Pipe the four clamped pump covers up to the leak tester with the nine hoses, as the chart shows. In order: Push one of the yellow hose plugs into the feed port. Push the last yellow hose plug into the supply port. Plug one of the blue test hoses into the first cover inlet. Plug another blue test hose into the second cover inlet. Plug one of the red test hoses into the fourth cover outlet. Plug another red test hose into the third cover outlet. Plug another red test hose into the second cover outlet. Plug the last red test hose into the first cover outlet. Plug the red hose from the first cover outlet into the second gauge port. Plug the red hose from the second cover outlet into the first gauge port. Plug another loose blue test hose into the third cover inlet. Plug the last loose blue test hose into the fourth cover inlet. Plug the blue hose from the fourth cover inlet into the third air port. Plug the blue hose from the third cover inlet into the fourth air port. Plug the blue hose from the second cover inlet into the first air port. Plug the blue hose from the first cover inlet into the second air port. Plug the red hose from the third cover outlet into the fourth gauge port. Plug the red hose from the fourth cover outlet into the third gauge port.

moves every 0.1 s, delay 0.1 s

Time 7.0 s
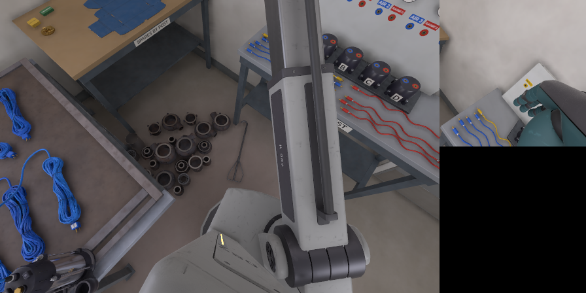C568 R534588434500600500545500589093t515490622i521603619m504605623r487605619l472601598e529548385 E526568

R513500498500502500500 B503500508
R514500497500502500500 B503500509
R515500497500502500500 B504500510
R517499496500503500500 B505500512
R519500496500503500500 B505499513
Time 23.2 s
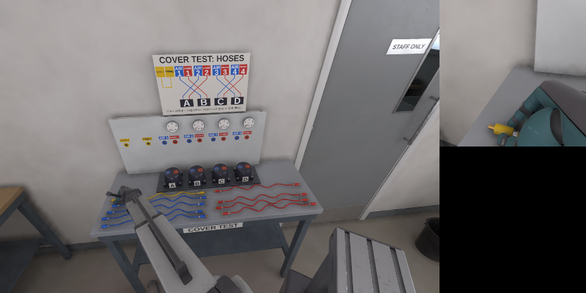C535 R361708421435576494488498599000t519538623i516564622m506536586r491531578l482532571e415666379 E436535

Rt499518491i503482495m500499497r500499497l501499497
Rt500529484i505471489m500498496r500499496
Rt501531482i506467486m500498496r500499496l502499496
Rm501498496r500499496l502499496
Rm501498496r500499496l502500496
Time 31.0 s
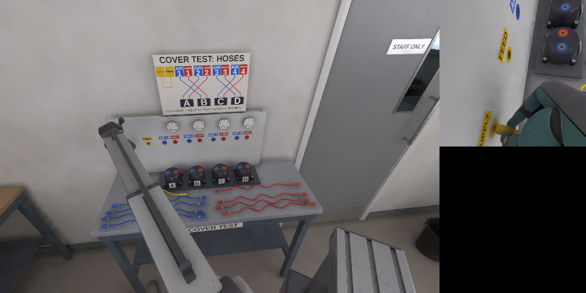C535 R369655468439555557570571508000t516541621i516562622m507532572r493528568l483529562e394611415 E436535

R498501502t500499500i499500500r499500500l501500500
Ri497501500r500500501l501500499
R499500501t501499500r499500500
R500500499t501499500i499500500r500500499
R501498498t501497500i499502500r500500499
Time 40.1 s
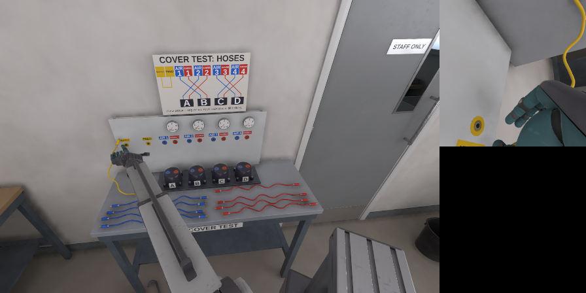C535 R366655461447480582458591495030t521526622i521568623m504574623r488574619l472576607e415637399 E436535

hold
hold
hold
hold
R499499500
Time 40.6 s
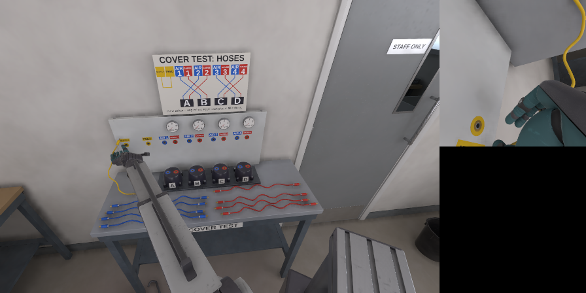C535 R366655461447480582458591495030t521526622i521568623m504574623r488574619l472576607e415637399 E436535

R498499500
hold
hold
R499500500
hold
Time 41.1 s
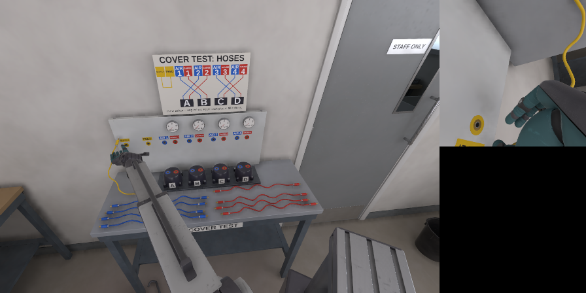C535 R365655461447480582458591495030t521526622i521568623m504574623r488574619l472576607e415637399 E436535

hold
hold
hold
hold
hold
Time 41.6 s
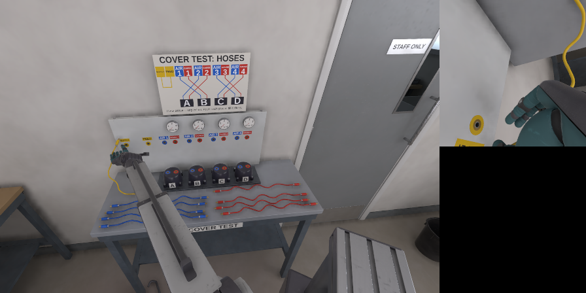C535 R365655461447480582458591495030t521526622i521568623m504574623r488574619l472576607e415637399 E436535

Rt500510500i500490498
Rt500519498i500483497
hold
Ri500490497
hold
hold
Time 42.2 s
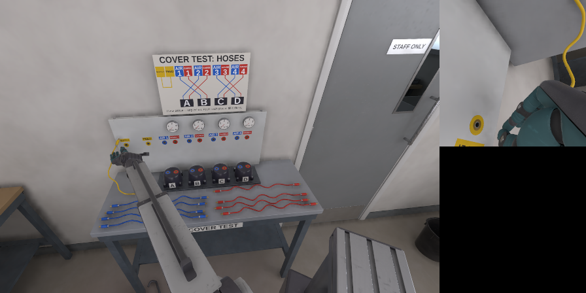C535 R365655461447480582458591495007t521542621i521554621m504574623r488574619l472576607e415637399 E436535

hold
hold
hold
R502501499
R504502498
R504503498
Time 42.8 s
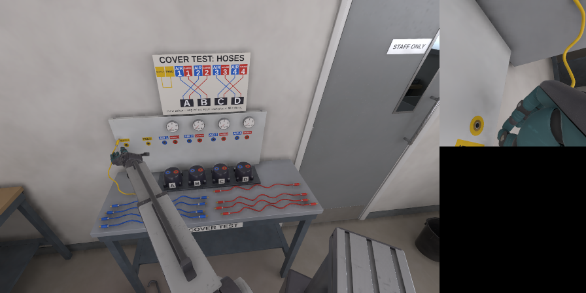C535 R366655461447480582458591495007t521542621i521554620m504574623r488574619l472576607e415637399 E436535

R504503499
R504503499
R504503498
R503502499
hold
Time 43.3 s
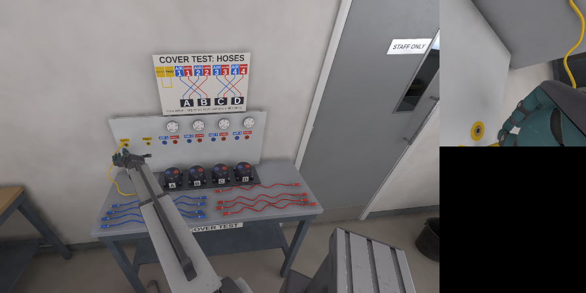C535 R368657460447480582458591495007t521542621i521554620m504574623r488574619l472576607e418638398 E436535

hold
R499500500
hold
hold
hold
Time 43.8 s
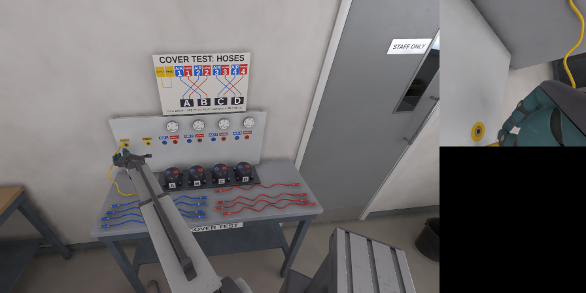C535 R368657460447480582458591495007t521542621i521554620m504574623r488574619l472576607e418638398 E436535

hold
hold
hold
hold
Rt500487501i500513503
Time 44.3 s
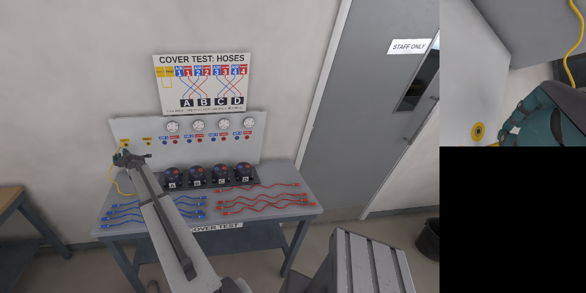C535 R368657460447480582458591495007t521542621i521554620m504574623r488574619l472576607e418638398 E436535

Rt501475501i500514503
hold
Rt500484500
hold
hold
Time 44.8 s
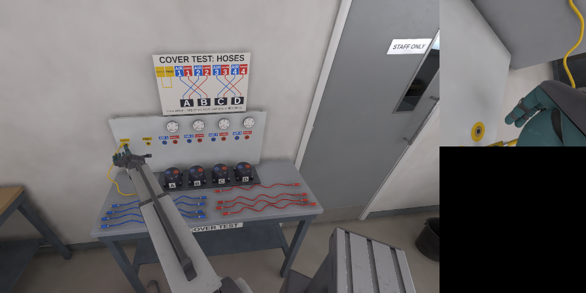C535 R368657460447480582458591495038t522518622i521567623m504574623r488574619l472576607e418638398 E436535

hold
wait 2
R499500500500498500500
R499499499500496499500
R500499499500496498500
R500499499501496498500
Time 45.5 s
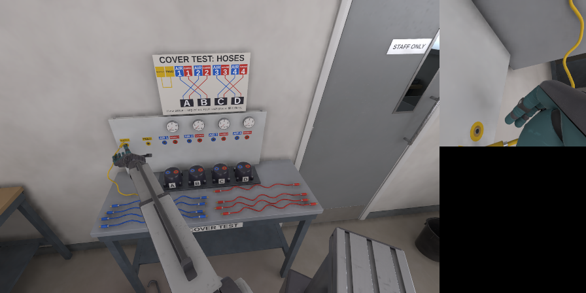C535 R368657460445480581458591494039t522517622i521568623m504574623r488574619l472576607e419638398 E436535

R499499499501495499500
R499500499501495499500
R499500499501495499500
R498500499501496499500
R498499499501496500500
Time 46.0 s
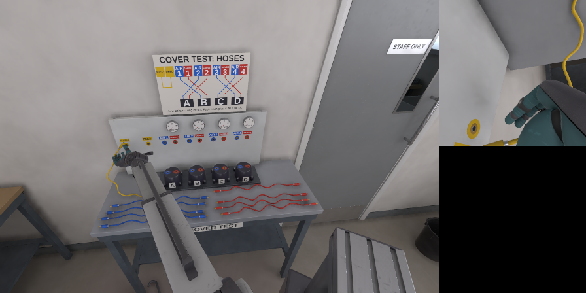C535 R368657459438480576461592492039t522517622i521568623m504574623r488574619l472576607e421637400 E436535

R499499500501496500500
R500500500501495500500
R500500499501495500500
R499500499502496500500
R499500499502496500500
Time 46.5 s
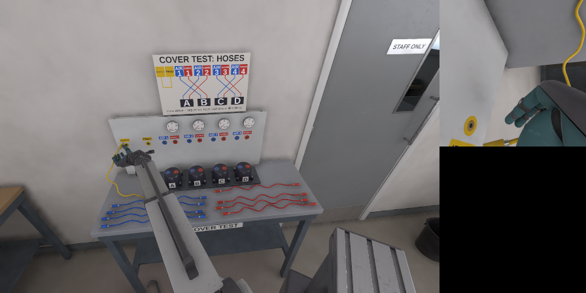C535 R367656458432479570462592491039t522517622i521568623m504574623r488574619l472576607e423638402 E436535

R499500499502495500500
R499500499502495500500
R498500499502496500500
R499500500501496500500
R499500500501496500500
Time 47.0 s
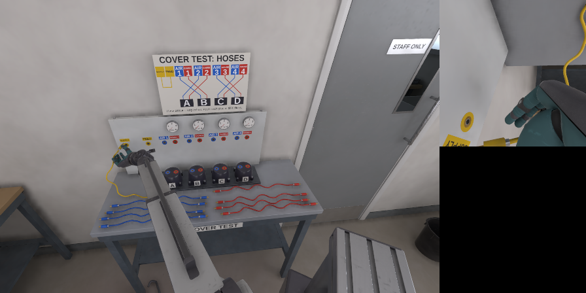C535 R367656458427476563462592491039t522517622i521568623m504574623r488574619l472576607e425639404 E436535

R499499500502496501500
R499500499503496501500
R499500499502496501500
R499500499502496501500
R499500499502496501500
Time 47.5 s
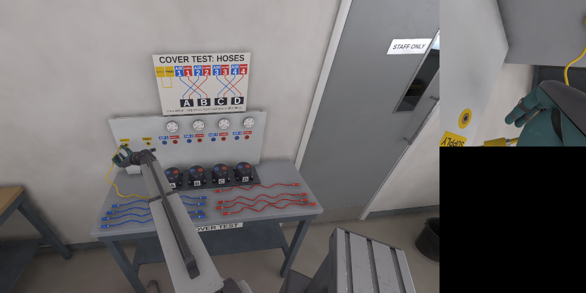C535 R367656457423473558462592492039t522517622i521568623m504574623r488574619l472576607e426640406 E436535

R499500500503496501500
R498499500503496501500
R498500499502496501500
R499500499502496502500
R499500500503496502500
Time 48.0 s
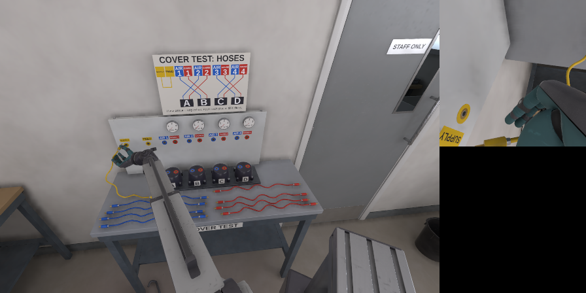C535 R366655457419469551461592493039t522517622i521568623m504574623r488574619l472576607e428641408 E436535

R499500500503497501500
R499501500503497501500
R499500499502497502500
hold
hold
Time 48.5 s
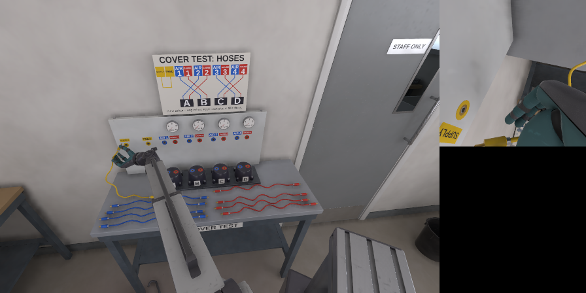C535 R366655456417464544458591495039t522517622i521568623m504574623r488574619l472576607e429644411 E436535

hold
R499500500501499499500
R499500500502499499500
R499500500503499499500
R499500500503499500500
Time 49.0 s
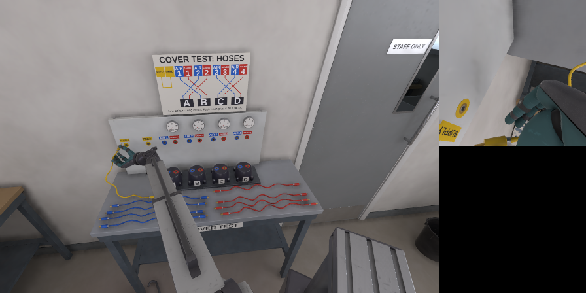C535 R366655456417464542458591496039t522517622i521568623m504574623r488574619l472576607e429644411 E436535

R499499500503499500500
R499499500503499499500
hold
R500500500502500499500
R500499500503499499500
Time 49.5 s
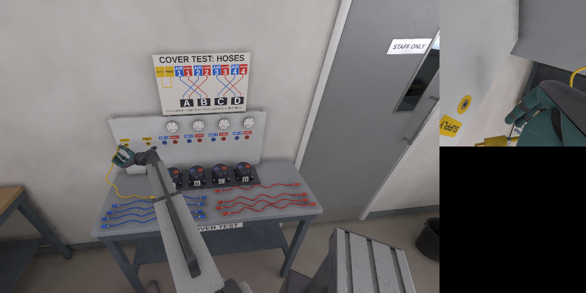C535 R365655456416463539459591500039t522517622i521568623m504574623r488574619l472576607e429644411 E436535

R499499500503499499500
R499499500503499500500
R499500500503499500500
R499500500503499499500
R499499500
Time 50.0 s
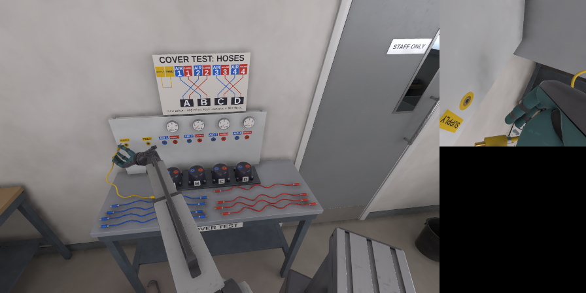C535 R365655456415461535460592504039t522517622i521568623m504574623r488574619l472576607e429645412 E436535

R499499500502500499500
R499499500503499499500
R499500500503499499500
R499499501503499500500
R499499500502499500500
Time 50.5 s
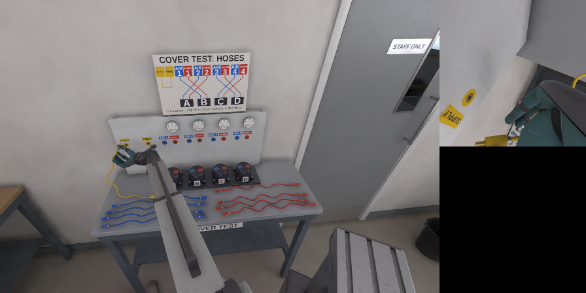C535 R365654456414461533461592508039t522517622i521568623m504574623r488574619l472576607e429644412 E436535

R499500500503499499500
R499500500
R499499500503500499500
R499499500503499499500
R500499500503499499500
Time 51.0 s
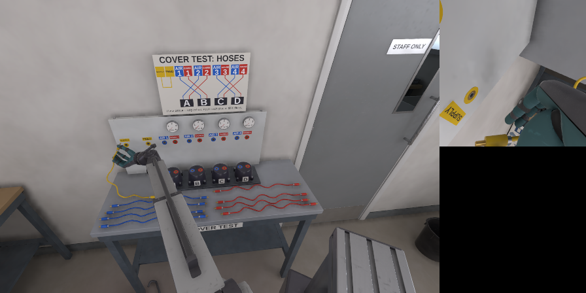C535 R365654456413460530462592512039t522517622i521568623m504574623r488574619l472576607e429645412 E436535

hold
R499499500502499500500
R499500500503499500500
R499500500503499499500l501500500
R499499500503499499500
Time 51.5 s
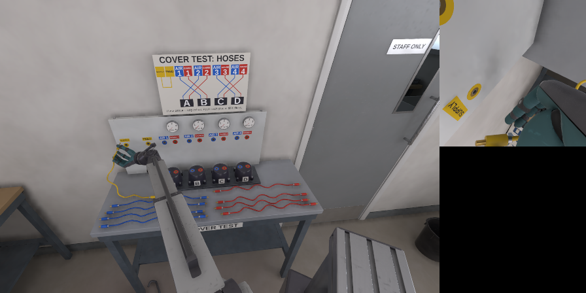C535 R365653456412460526463592515039t522517622i521568623m504574623r488574619l472576608e430645413 E436535

R499499500503499499500
R499499500503500499500
R499499500502500499500
R499499500502499500500
R499500500503499500500
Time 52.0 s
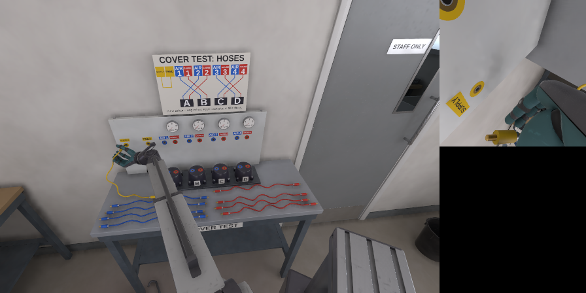C535 R365653455411460523464591520039t522517622i521568623m504574623r487575619l472576607e430644413 E436535

hold
hold
hold
hold
hold
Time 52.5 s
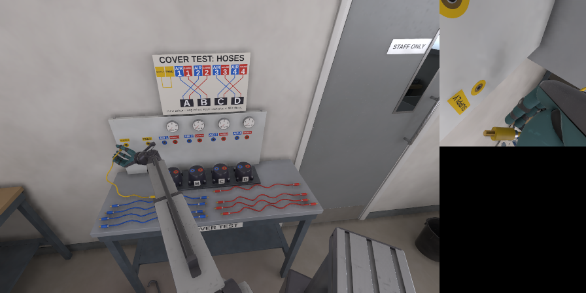C535 R365653455411459521464591522039t522517622i521568623m504574623r487575619l472576607e430645413 E436535

hold
hold
hold
hold
hold
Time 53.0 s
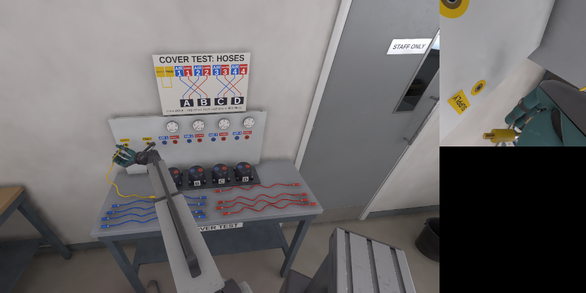C535 R365653455411459521464591522039t522517622i521568623m504574623r487575619l472576607e430645413 E436535

hold
hold
R500500500499501500500i500501500
R500500500499502500500
R500500499499503500500
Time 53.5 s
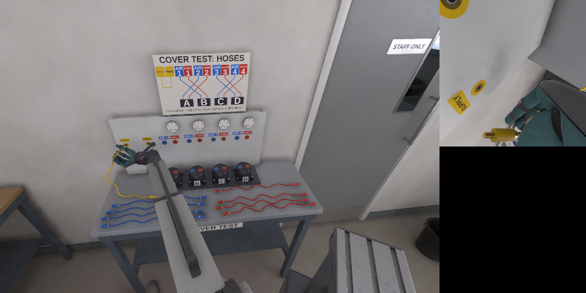C535 R365653455411459522464591522039t522517622i521568623m504574623r487575619l472576607e430645413 E436535

R500500499499503501500i500499500
R500501500499503501500
R500501500
R500500499499502500500i500501500
R501500499499503500500
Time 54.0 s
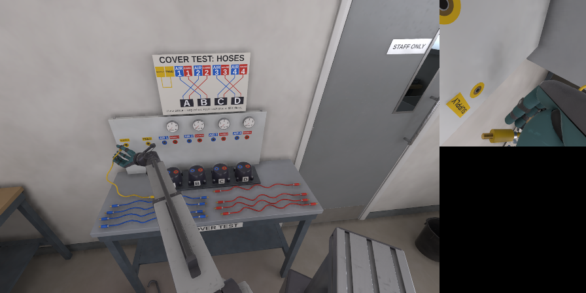C535 R365653455413459527464591522039t522517622i521568623m504574623r487575619l472576607e429645411 E436535

R500500499499503501500
R500501500499503501500i500499500
R500501500499503501500
R500500499499503500500
R500500499499503500500i500501500
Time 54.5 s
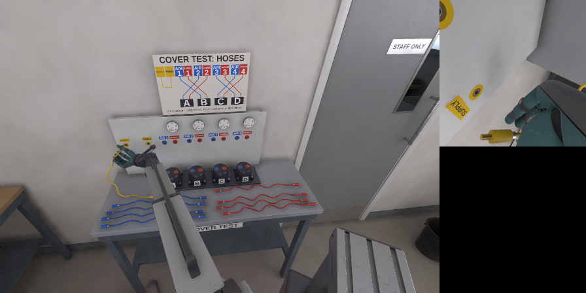C535 R366653455415459532464591522039t522517622i521568623m504574623r487575619l472576607e429646408 E436535

R500500500499502501500i500502500
R500501500499502501500
R501501500499503501500i500499500
R500500499499503501500
R500500499499502500500
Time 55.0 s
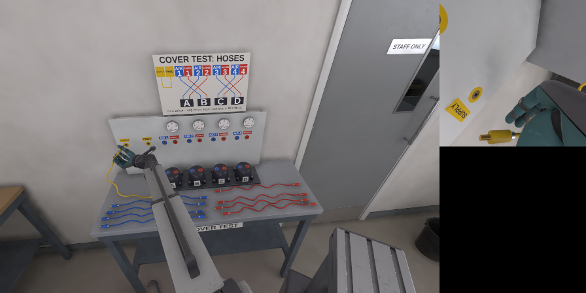C535 R366654455417458537464591522040t522517622i521569623m504574623r487575619l472576607e428646406 E436535

R500500500499501500500i500501500
hold
R499500500
Ri500499500
hold
R499500500500501500500
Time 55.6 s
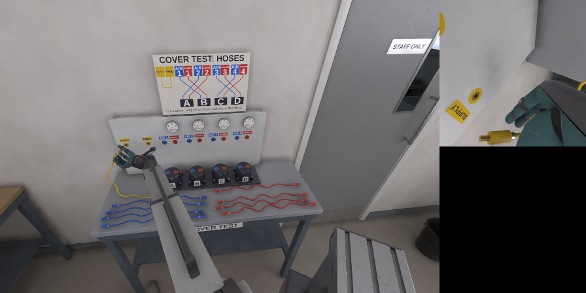C535 R367654455418458539464591522040t522517622i521568623m504574623r487575619l472576607e428646405 E436535

R500500499499502500500i500501500
R500501499499503500500i500502500
R500501499499503501500
R500501499499502501500i500499500
R500500499499502500500
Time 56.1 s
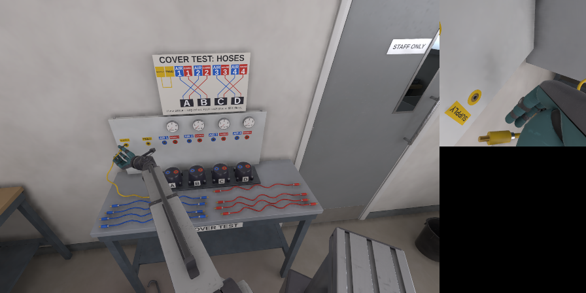C535 R367654455420458543464591522040t522517622i521569623m504574623r487575619l472576607e428646403 E436535

R500500500499503500500
R500500500499503501500i500501500
R500501500499502501500
R500501499499502500500
R500500499499503500500i500499500
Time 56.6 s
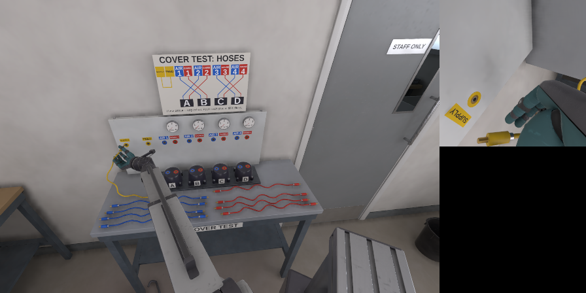C535 R367654455422458547464591522040t522517622i521569623m504574623r487575619l472576607e427646401 E436535

R500500499499503501500
R500500500499502501500
R500501500499502501500i500501500
R500501499499502500500i500502500
R499501499499502500500
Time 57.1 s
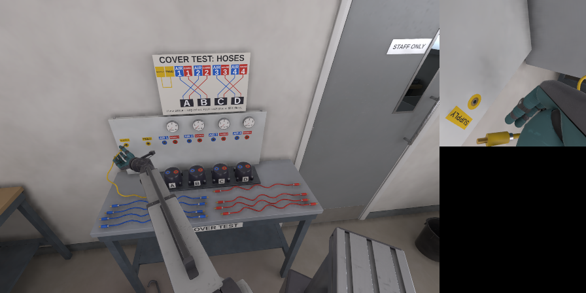C535 R368654455425458551464591522040t522517622i521568623m504574623r487575619l472576607e426646399 E436535

R499500499499503501500i500499500
hold
R500500500
R500500501500501500500i500501500
R500500500
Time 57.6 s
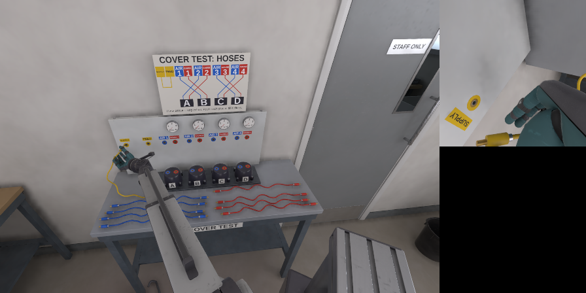C535 R368654455427458554464591522039t522517622i521568623m504574623r487575619l472576607e425646398 E436535

hold
Ri500499500
hold
hold
Rt498510501i500497500
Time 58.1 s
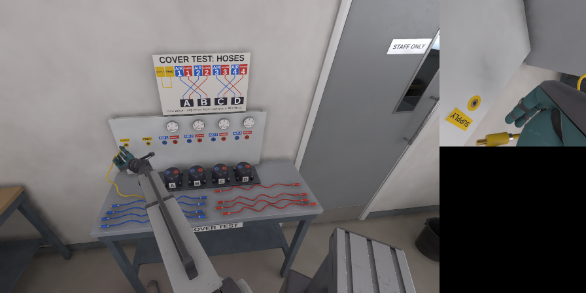C535 R368654455427458554464591522040t522517622i521568623m504574623r487575619l472576607e425646397 E436535

Rt499516499i501492499
Rt499517497
Rt501517496i500492499
Rt502516495i500493498
Rt502514496i499495499
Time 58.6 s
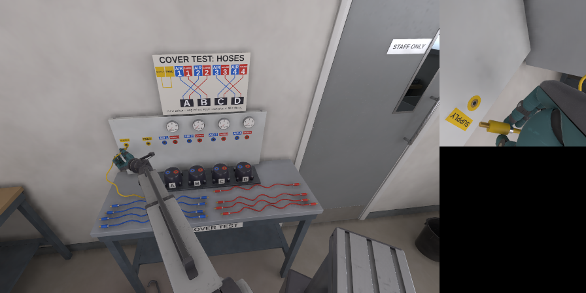C535 R368654455427458554464591522016t521536620i522559622m504574623r487575619l472576607e425646397 E436535

Rt502514495i500495498
Rt502515494i499492498
Rt501514494i499492498
Rt502514494
Rt503514494
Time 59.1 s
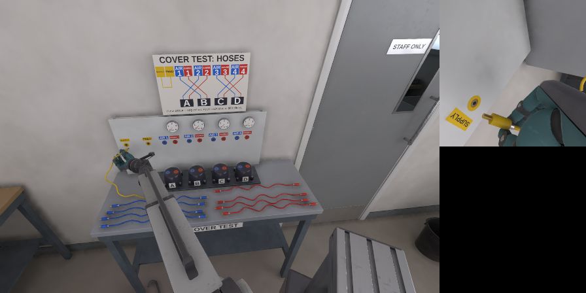C535 R368654455427458554464591522009t522543619i522559622m504574623r488575619l472576607e425646397 E436535

hold
hold
hold
hold
R498502498502498497500
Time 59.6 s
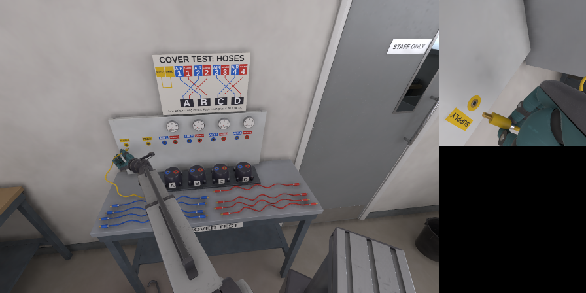C535 R368654455427458554464591522008t523543619i521559622m504574623r488575619l472576607e425646397 E436535

R498503496503497494500
R497503494504496493500
R497503493505495492500
R497503493505495492500
R497503494505496492500
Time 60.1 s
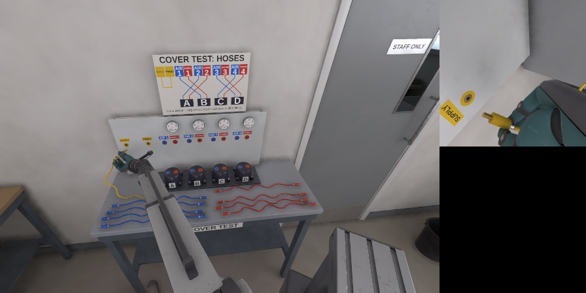C535 R367656452419463546473592527008t523543619i521559622m504574623r488575619l472576607e426645397 E436535

R496503494505496492500
R496503494505495492500
R497503494505495492500
R497503494505495492500
R497503493505495492500
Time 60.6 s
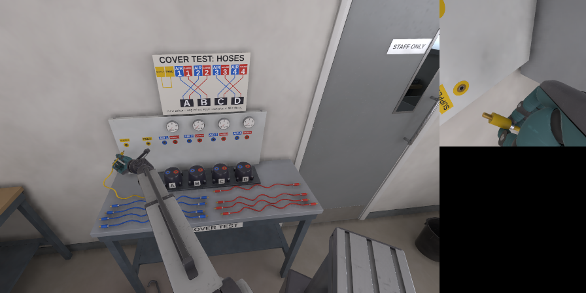C535 R365658448412470537483593533008t523543619i521559622m504574623r488575619l472576607e426644396 E436535

R497503493505496492500
R496503494505496491500
R496503494505495491500
R496503494505495492500
R497503493505495492500
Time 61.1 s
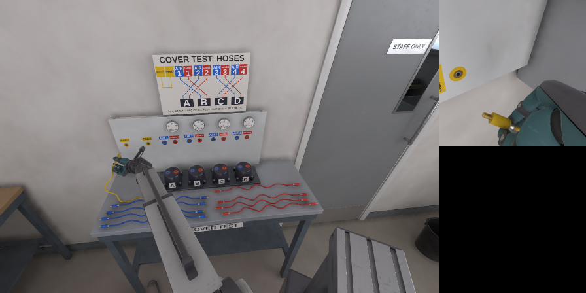C535 R364660444406481527494591541008t523543619i521559622m504574623r488575619l472576608e425642395 E436535

R497503494505495492500
R497503494504496492500
R497505495504496491500
R497506495505495490500
R498506496505495490500
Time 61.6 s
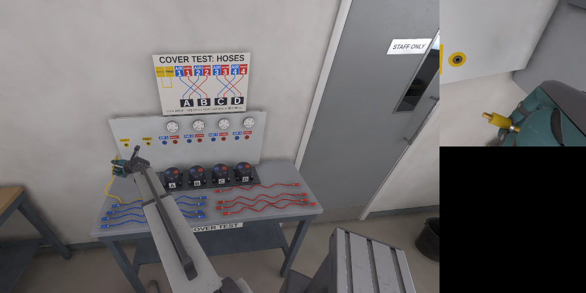C535 R362663441402495517504587549008t523543619i521559622m504574623r487575619l472576607e423640394 E436535

R499507496505495490500
R499508496505495490500
R499508496505495490500
R499508496505495490500
R499508496505495490500
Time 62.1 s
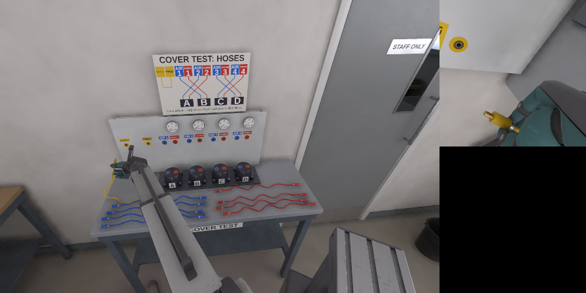C535 R362667438401510509514581557008t523543619i521559622m504574623r487575619l472576607e421638394 E436535

R498508496504495490500
R498508496504495489500
R498508496505495489500
R498508496505495490500
R498508496504495490500
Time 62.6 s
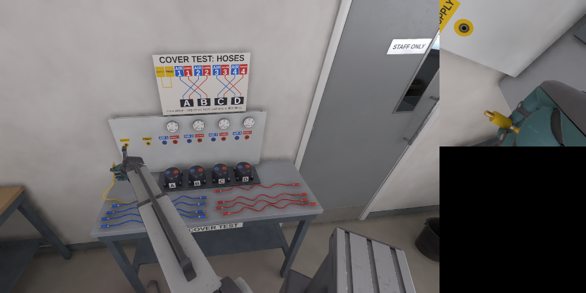C535 R361672435405530501523571567008t524543619i521559622m504574623r487575619l472576607e418637394 E436535

R499507496504495490500
R499507496504495489500
R498508496504495489500
R498508496504495489500
R498508495504495490500
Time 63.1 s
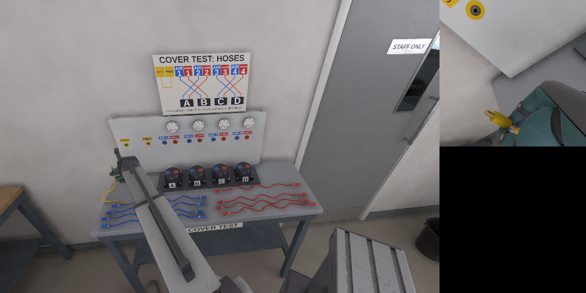C535 R361677433412548495529561574008t524543619i521559622m504574623r487575619l472576607e414636393 E436535

R498507495504495490500
R498508496504495489500
R498508496505495489500
R498508496505495489500
R498508496504495490500
